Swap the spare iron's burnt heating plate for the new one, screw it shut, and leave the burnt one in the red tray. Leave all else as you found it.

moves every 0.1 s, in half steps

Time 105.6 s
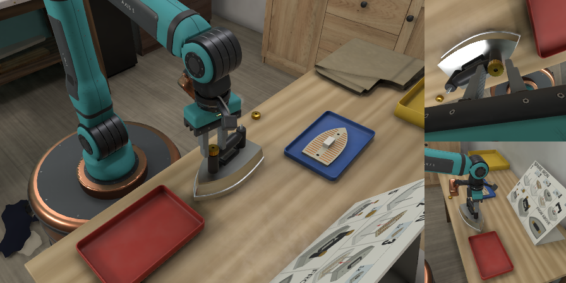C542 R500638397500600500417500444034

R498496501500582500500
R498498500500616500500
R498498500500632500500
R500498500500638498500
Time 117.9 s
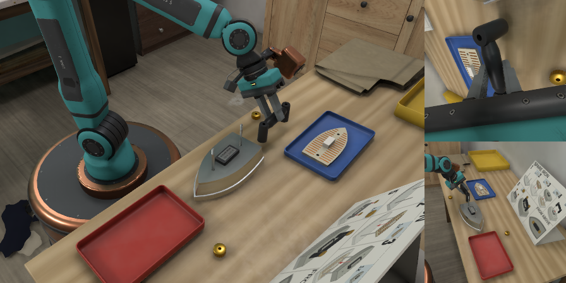C542 R541651437542584465435554553026

R497542505
hold
hold
R498500500
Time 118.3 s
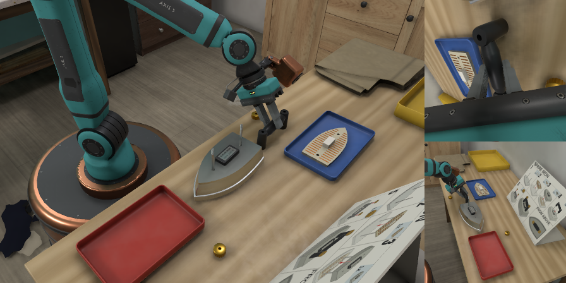C542 R541657438542584466435554553026

R498498500
hold
hold
R498498500500500500515
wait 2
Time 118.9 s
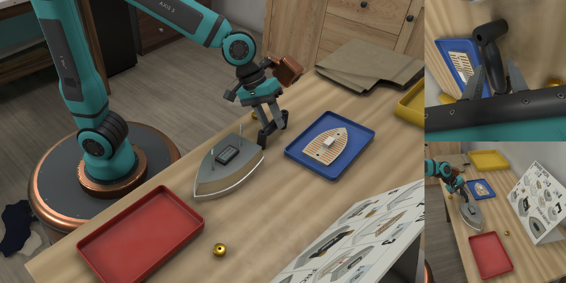C542 R541657438542584466435554553041

hold
R495490505
R488476509
R474452513503508497500
R459428509510520492500
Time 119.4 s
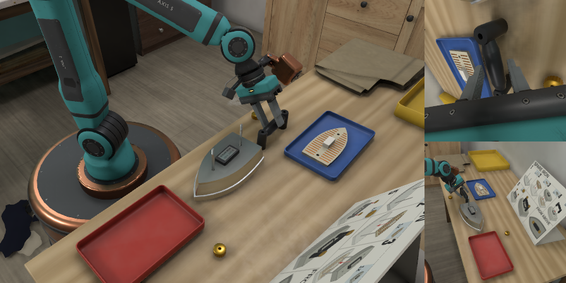C542 R540656439542584466435554553041

R444412493521540482500
R432410468533564473500
R423418443543584465527
R417430425548598460500
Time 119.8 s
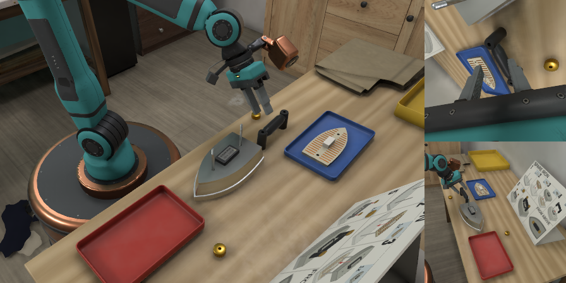C542 R531642436543584466459551576053

R411440416551602458500
R408450411551604458500
R404456408551604458500
R404462408550602460500
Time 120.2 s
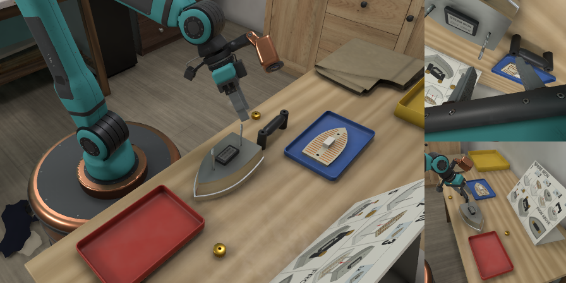C542 R518634422543584467516529594068

R413466416545592463500
R430474432535576471500
R451482454523552481500
R471488475513530489500
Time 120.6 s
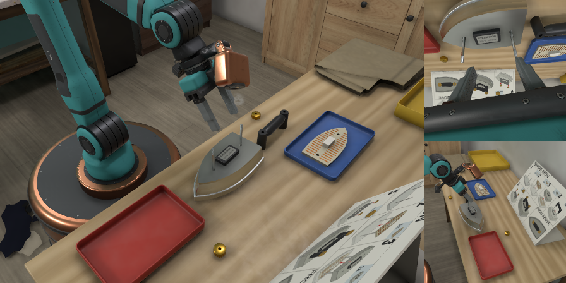C542 R506629411543584466558503581068

R486494489
hold
hold
hold
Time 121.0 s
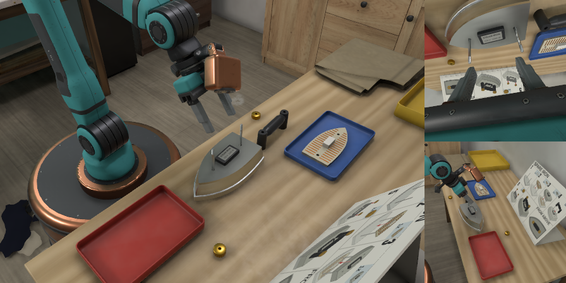C542 R504629409543584466563499578068

R498516501
R500538502
R502574500
R505600497500500502500
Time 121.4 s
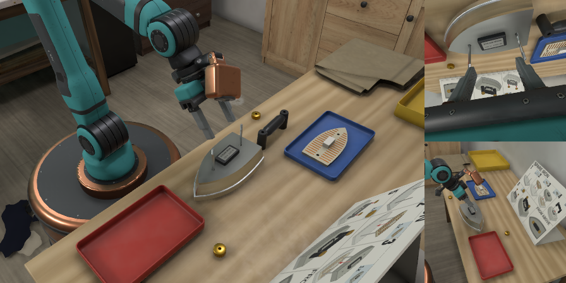C542 R505633409543584466563500578068

R512602491
R518590486
R518564484
R515542487
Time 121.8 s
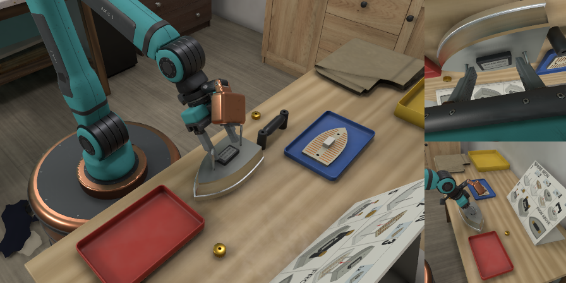C542 R507648408542584466563500578068

R508524492
hold
hold
R500498500
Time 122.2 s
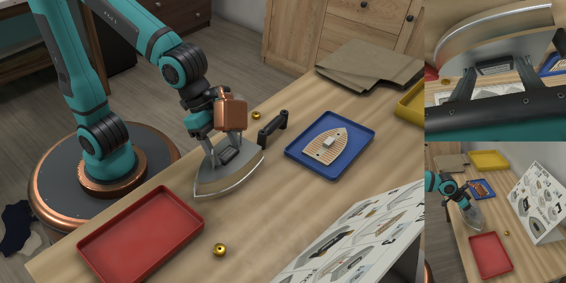C542 R508651406542584466563500578068

R500496502500500500479
hold
hold
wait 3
R500480502
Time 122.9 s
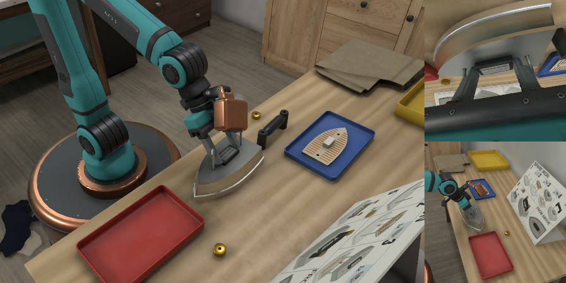C542 R508651406542584466563500578059

R500460502
R500432500
R498414501
R498400500
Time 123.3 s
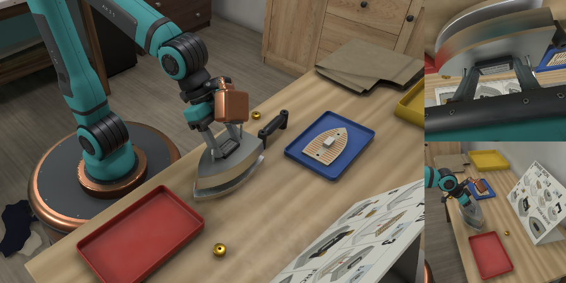C542 R509644406542584466563500578059

R498396501
R498394501
R500398498
R513410487
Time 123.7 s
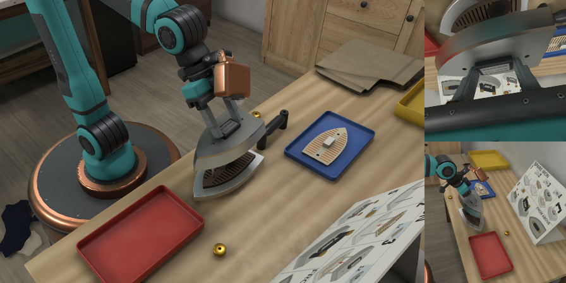C542 R508629406542584466563500578059

R530428468
R554464445
R573500425
R584536415
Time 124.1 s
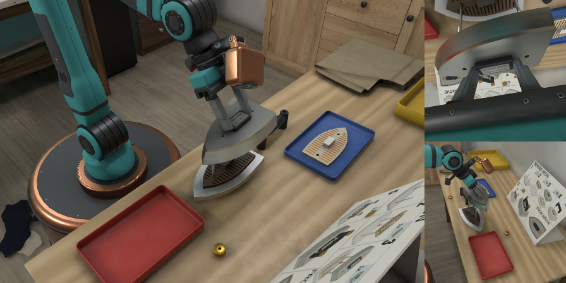C542 R513621401542584466563500578059

R584562413
R576582421499500498500
R565598431
R552612446
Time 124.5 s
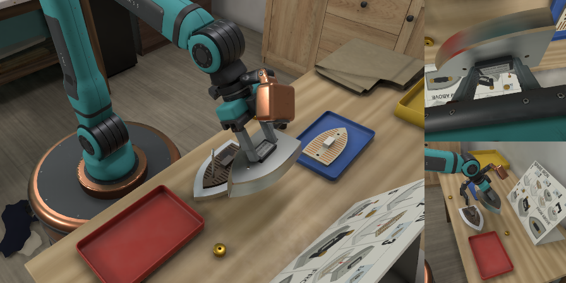C542 R528632387542584466563500578059

R538620460
R524610475
R511590488
R503562497
